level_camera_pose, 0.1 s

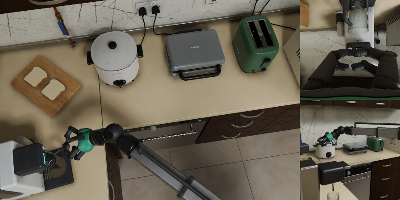R -372 1059 252, -88 46 -7, 9 0 -100, 0, tips 0 -1 146, 18 12 110, -18 11 109, -18 -11 109. Camera 1334, -2 92 39, 100 2 0
R407765313412546493509500400000t500500500i500500500m500500500r500500500

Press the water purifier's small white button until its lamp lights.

R402765314412547493509500400000t500501500i500500499m500501500r500499499
